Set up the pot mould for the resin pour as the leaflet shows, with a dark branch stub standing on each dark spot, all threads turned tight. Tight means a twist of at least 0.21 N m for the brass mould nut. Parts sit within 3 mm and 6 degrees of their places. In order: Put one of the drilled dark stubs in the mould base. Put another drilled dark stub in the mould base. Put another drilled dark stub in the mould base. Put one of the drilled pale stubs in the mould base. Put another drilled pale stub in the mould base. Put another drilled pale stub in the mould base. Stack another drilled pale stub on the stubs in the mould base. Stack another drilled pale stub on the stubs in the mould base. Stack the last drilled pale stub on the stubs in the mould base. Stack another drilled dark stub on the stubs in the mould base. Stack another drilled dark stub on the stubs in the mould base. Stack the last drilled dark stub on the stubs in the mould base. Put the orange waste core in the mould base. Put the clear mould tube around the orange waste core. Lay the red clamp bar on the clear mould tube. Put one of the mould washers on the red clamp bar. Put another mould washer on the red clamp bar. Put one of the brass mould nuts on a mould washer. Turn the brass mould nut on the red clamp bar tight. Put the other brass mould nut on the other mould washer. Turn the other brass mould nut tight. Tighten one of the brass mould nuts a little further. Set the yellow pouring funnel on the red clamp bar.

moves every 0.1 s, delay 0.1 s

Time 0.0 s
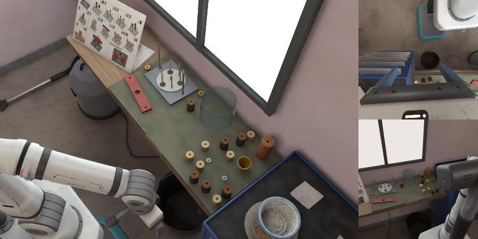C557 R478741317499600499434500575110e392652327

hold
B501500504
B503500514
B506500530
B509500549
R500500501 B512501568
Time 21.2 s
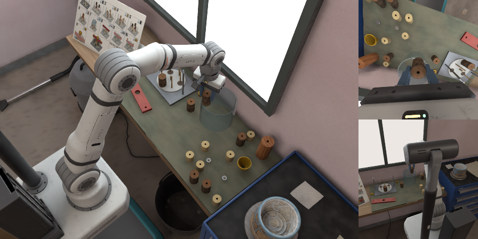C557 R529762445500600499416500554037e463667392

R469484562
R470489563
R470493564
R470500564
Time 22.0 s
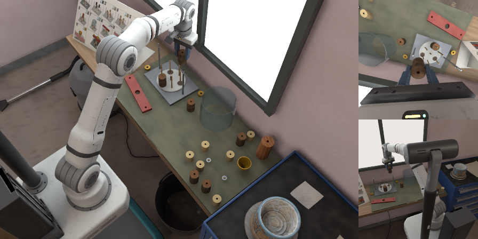C557 R507760495500600499416501554037e458679418

R499546516
R501542504
R501531499
R500517499
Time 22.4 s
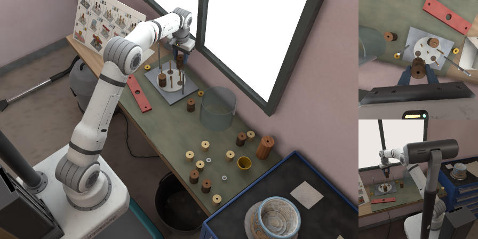C557 R506777501500600499416500554037e460688426

hold
R500501499
hold
hold
R500500500
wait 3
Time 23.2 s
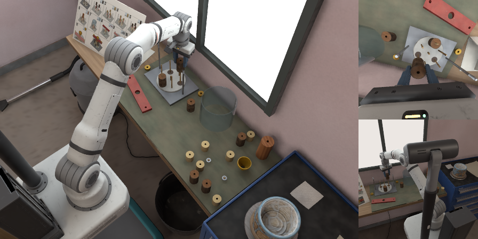C557 R506780501500600499416500554037e461689427

hold
R500505500500501499500
R500510500
R499512500
R500511500
R500517499
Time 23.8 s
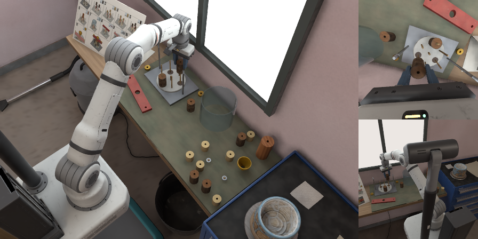C557 R506783501501600499416501555037e461690428

R500526499
R500534500
R500537500
R500533500
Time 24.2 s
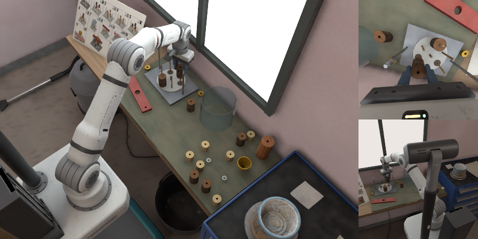C557 R506792501501600499416501554037e463693430

R500525500
R500515500
R500509500
hold
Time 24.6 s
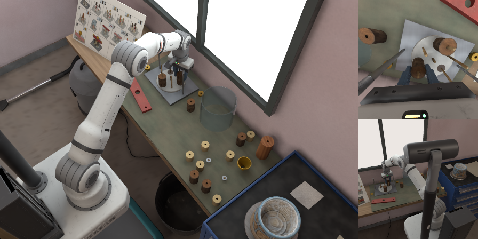C557 R506803501501600499416501554037e464698433

hold
hold
R500500499500500500519
hold
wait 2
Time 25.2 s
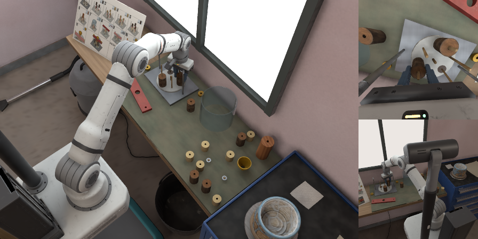C557 R507804501501600499416501554038e464698433

hold
hold
R499494500
R499483500
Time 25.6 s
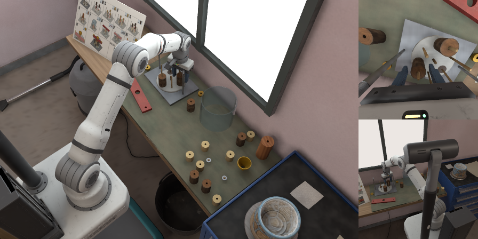C557 R507804501501600499416501554056e465698433

R501468500
R503454500
R510447495
R520447486
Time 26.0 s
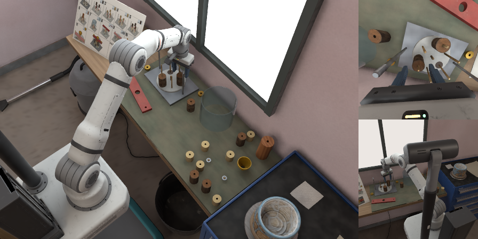C557 R507793501501600499416501554056e463694430

R531455473
R539465462
R542475455
R543482451
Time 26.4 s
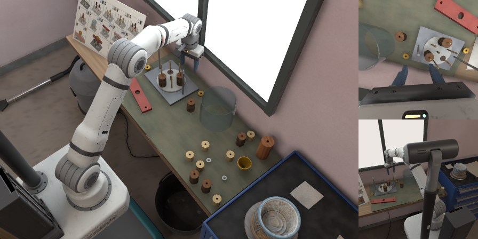C557 R516776494501600500416501554056e465686421

R543488449499503500500
R542492447499507500500
R542497447499511500500
R541500446500513500500
